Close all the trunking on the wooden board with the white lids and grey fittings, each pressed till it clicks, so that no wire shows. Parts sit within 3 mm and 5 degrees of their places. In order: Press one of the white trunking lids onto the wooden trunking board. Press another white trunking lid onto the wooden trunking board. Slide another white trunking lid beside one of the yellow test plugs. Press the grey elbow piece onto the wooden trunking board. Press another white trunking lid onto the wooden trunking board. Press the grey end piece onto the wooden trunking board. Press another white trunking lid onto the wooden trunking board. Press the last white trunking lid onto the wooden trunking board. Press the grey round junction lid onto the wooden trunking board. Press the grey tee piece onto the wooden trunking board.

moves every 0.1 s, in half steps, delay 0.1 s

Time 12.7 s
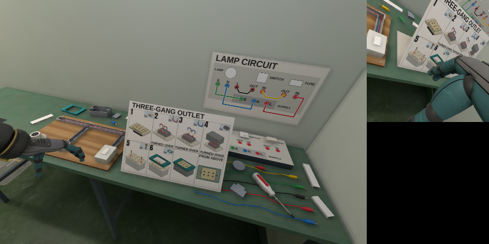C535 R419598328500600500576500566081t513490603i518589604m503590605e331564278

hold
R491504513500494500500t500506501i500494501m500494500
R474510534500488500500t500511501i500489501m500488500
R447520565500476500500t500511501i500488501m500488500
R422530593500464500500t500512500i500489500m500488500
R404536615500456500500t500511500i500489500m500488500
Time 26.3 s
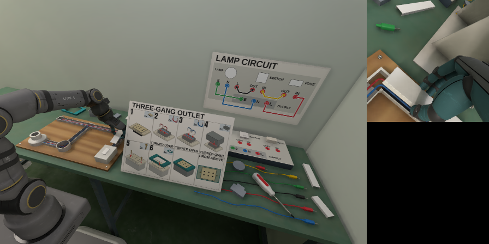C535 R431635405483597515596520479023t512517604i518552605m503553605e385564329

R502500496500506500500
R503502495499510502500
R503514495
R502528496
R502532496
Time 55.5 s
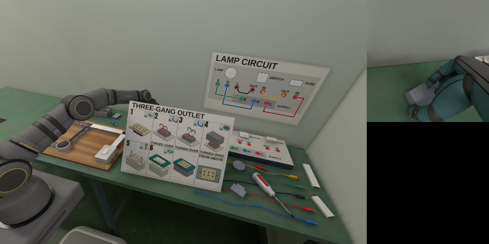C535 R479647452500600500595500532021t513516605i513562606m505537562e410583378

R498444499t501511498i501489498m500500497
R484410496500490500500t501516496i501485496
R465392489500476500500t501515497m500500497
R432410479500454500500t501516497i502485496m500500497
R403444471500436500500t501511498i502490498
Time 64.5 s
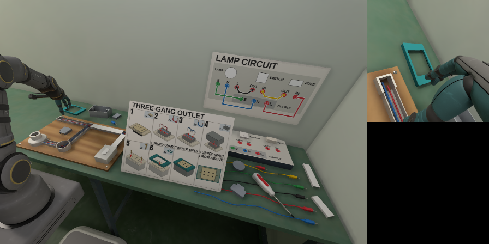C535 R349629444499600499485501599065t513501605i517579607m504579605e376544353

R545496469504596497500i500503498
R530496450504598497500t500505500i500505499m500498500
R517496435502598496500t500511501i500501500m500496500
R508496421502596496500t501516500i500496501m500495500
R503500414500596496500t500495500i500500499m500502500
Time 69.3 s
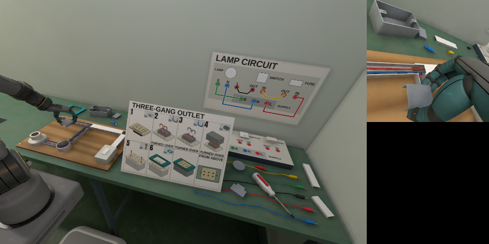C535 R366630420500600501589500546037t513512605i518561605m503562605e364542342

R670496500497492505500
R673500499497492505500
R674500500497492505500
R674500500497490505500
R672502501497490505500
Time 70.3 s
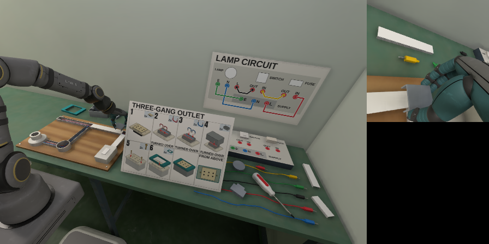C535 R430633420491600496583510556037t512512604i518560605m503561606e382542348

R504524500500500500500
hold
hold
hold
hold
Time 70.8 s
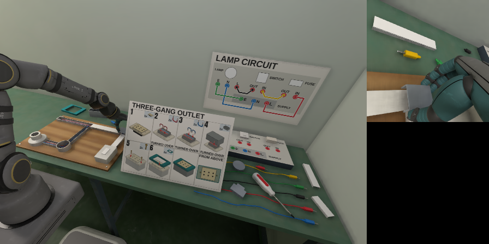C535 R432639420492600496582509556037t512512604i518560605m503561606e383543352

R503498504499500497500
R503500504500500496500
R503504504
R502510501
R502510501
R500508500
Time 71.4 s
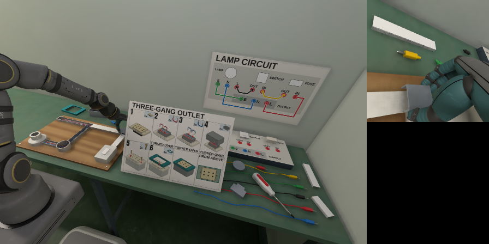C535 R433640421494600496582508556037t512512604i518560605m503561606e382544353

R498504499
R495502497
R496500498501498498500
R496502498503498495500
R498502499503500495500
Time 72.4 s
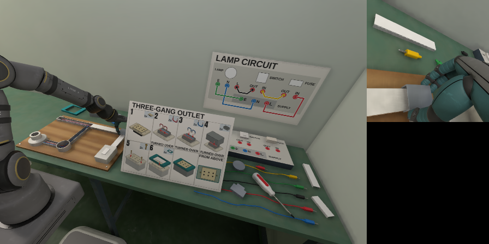C535 R432641420500600499583501557036t512512604i518561605m503561606e378545354

hold
hold
R502500501501500498500
hold
hold
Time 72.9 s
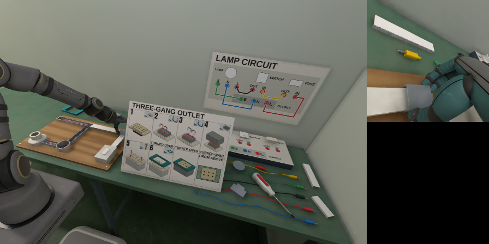C535 R432642420503600501582496557036t512512604i518561605m503561606e373546355

hold
R502504501t502524495i499485496m501491496
R502510501t503528494i499483495m501489496
R502514501t503529493i499481495m501488496
R500516500t503530492
R500516500
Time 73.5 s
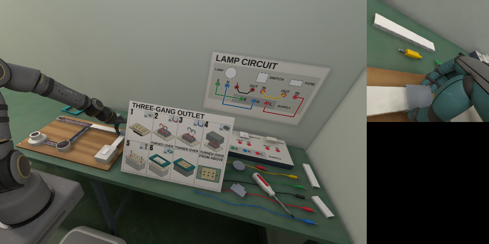C535 R432643420504600501582496557035t513512605i518559605m503560605e373547356

R499520502
R499522502
R501522503
hold
hold
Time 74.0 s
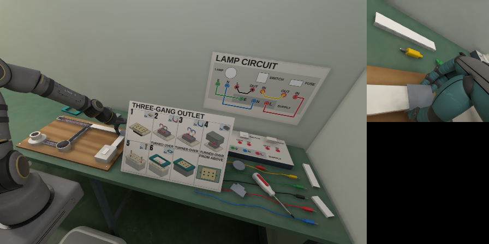C535 R432644420504600502583496556035t512512604i518559605m503560605e372547357

hold
R500516500t501515498i499491498m501495499
R500510500t500501500i500501500m500500501
R502506501t500499500m500501500
R502500501t500499500i500502500m500502500
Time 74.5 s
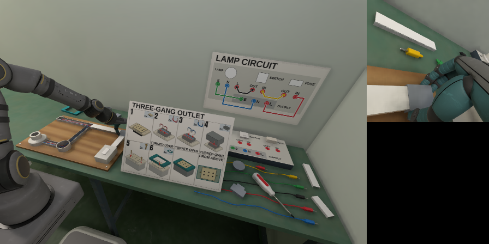C535 R432644420503600501583496556037t512510604i518560605m502561605e373547357

R502494501t500499500i500502500
R500488500t500498500i500503500m500503500
R500470500t500494500i500510500m500509500
R503448504502498501500t501495500m501509500
R510426525501486503500t501498500i499506500m501506500
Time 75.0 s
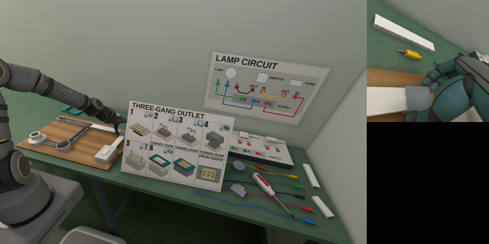C535 R432641421504600501582496557049t512506604i518567606m502567605e373546356

R520414550499470502500t501503500
R531432580499454502500
R539458600499440502500t500503500
R545482616499432502500
R547498622501428503500
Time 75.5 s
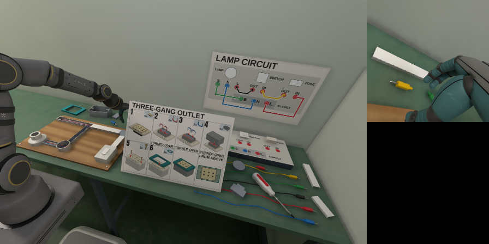C535 R436629434502600500565498576051t513507604i517571606m503571605e385543351

R542520613503434504500
R536546594503444504500
R525562562504462502500
R513564531
R505546512
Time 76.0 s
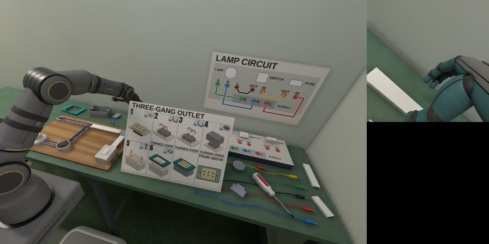C535 R444635453501600501530499595051t513508604i517571606m503571605e407555361

R501526503502498501500
hold
hold
hold
hold
hold
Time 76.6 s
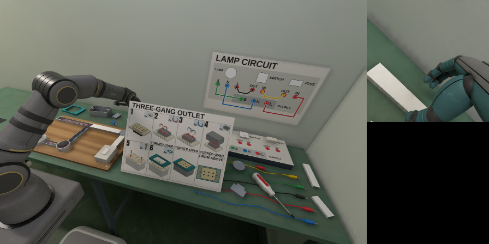C535 R444640454500600502528498596051t513508604i517571606m503571605e410559363

hold
R500500500
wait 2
R501510498t500506500i500496500m500495500
R501522498
R501534498i500496500m500495500
R501540498t500504500i500495500m500495500
R501534498t500506500m500498500
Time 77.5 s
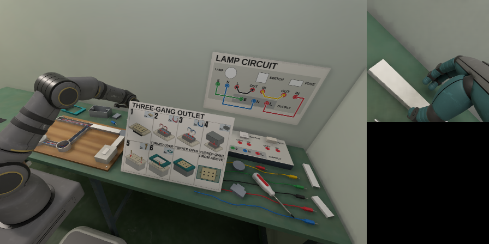C535 R444644454500600501528498596041t513513604i517566606m503566605e411560364

R501524498t500501500i500498500m500498500
R500514500t500505499i500496499m500498499
Rt500499500i501500500m500499500
R500502500
Ri500501500
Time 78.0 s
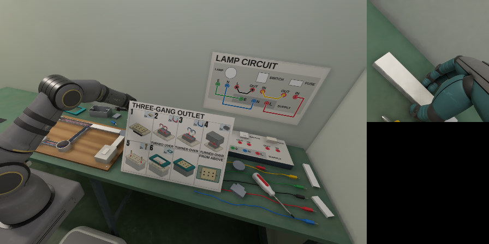C535 R444648454500600502528498596033t513517604i518563605m503563605e412562365

hold
Rt499498501
R500500500500502500500t500504500i500495500m500495500
R503500499
Rt500505500m500495500
Rt500504500i500495500m500495500
Rt500501500i500495500m500495500
Ri500499500m500499500
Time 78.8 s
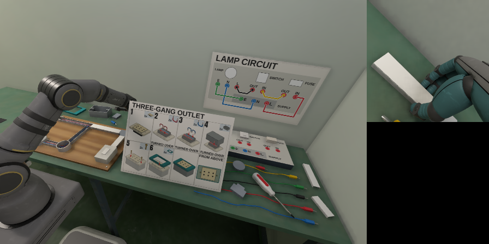C535 R444648453500600501529498596026t513520605i518558605m503558605e411562365

R500488500t500507498i500497499m500499499
R500462500t500514497i500495498m500498499
R489426499t501516496i500491497m500496498
R471394495498500499500m500495498
R436396490494500499500m500494498
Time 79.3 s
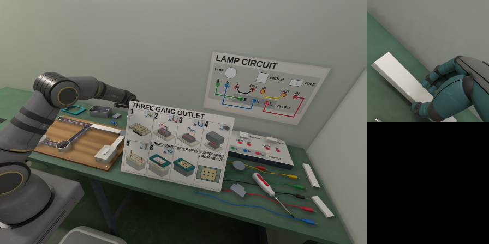C535 R443641453500600502529498596023t513521604i518557605m503557605e410559364

R394422485489498499500t501515496
R362458480487498498500
R343482478487498498500
R336494474486498497500
R335496473486498497500
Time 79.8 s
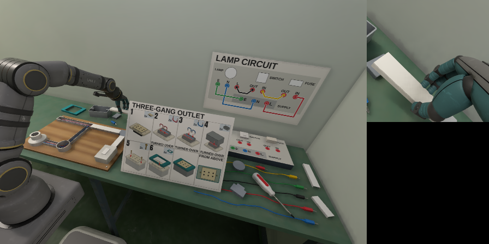C535 R419628450502600495528504596023t513521604i518556605m503557605e395549358

R335498473486498497500
R335498476487498498500
R335500476487498498500
R335500476487498498500
R342508477487498498500
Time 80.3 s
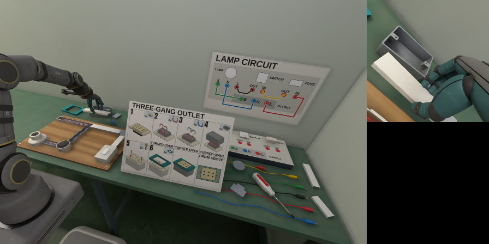C535 R385628444504599486527513595023t513521604i518556605m503557605e380545354

R352524478487498498500
R386542481489498499500
R429552489492498498500
R469548496
hold
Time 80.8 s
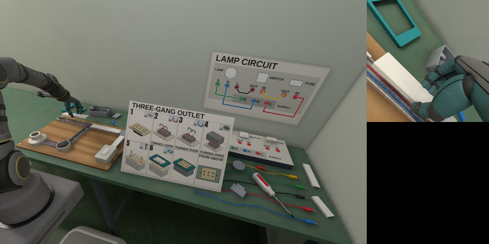C535 R361635440506597478526519595023t513521604i518556605m503557605e370547356

hold
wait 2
R503500499
R503502499
R501508498
R499514497500498500500
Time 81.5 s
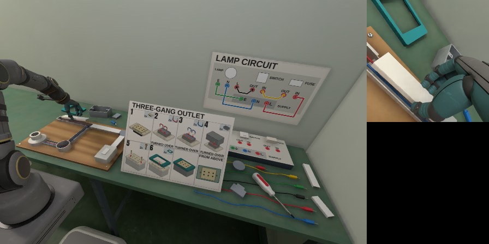C535 R360638440506597478526520595023t513521604i518556605m503557605e369548358

R497512496501492498500
R497508496505484498500
R498504495511486496500
R499502493515492496500t502515496i499491498
R499502493520498496500
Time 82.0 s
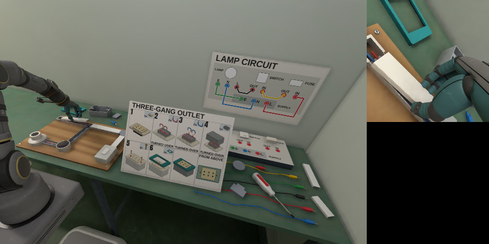C535 R360640439508598481520517596023t513521604i518556605m503557605e369548357

R498500495520500496500
R498502495519502498500
R497504496516504499500
R496504496515506501500
R496504496514506503500
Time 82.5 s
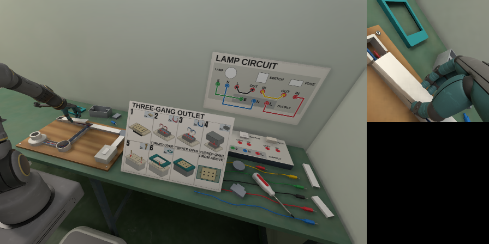C535 R359641438510599494520504598023t514521604i518556605m503557605e365547353

R499508497512506508500
R504512497507504513500
R504512500504502513500
R505512498503502513500
R504508500
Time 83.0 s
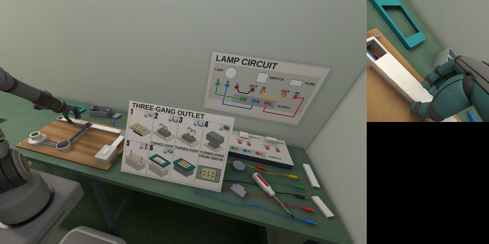C535 R358642438505600501523498597023t513521604i518556605m503557605e362547351

hold
hold
hold
R503508499t502518495i499489497m501494498
R503514499500500500500t503525491i499484494m501491497
R503518499t503526491i499483494
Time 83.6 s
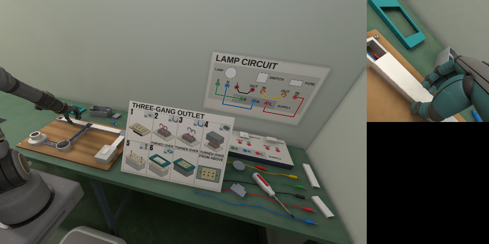C535 R359643438501600502524498597023t513521604i517556605m503557605e363547352

R503520499t503527490i500483494m500491497
R503522499m500491497
R503524499
hold
hold
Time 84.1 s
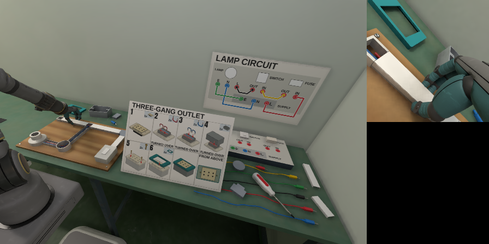C535 R359644438501600503524497597021t513522604i518556605m504556604e362547352

hold
R503514499t501514496i500492498m500496499
R503510499t500501500i500500501m500500501
R503504499500500500500t500499500i500501500m500501500
R503500499t500498500i500501500m500501500
R503494499t500498500i500501499m500502499
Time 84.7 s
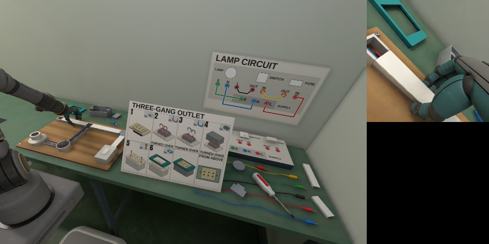C535 R359645438501600502524498597025t513520604i518558605m504558605e361547352

R502488501t500497500i500502500m500502500
R502468501t500492500i500509500m500509500
R505446503500498500500t500488500i500514500m500513500
R521424511499486502500t500490500i500511500m500510500
R546414521499470502500
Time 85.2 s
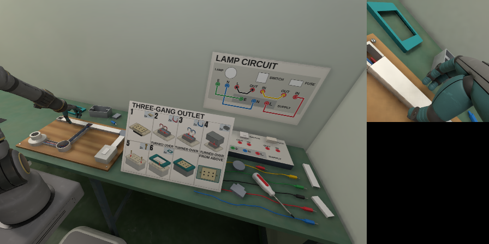C535 R359639438501600503524497597045t513511604i518568605m504568605e364545350

R567430531499454502500
R581456540500444500500e595498512
R589480547500438500500e599512530
R596492550500432500500e612526540
R603496554502428501500e626542547
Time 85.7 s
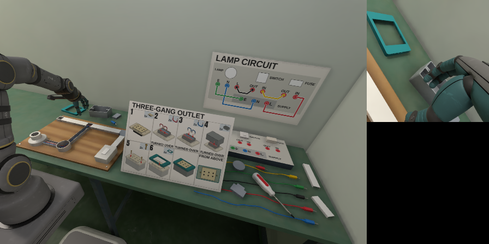C535 R372629445500600501490499599052t513507604i518571605m504571605e382543350

R608496556503422504500e631560552
R612496558503420504500e625582558
R615496560503418504500
R614506557504422502500
R605530550502430501500
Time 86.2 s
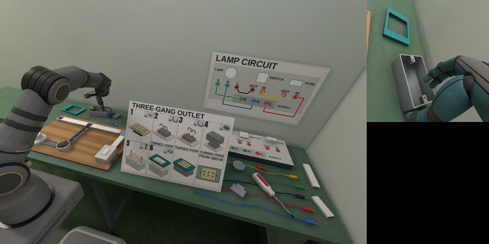C535 R394628457499600501439499579052t513507604i518572605m504571605e406555362

R586552538500444500500
R554564522500464500500
R527558509
R508538502
hold
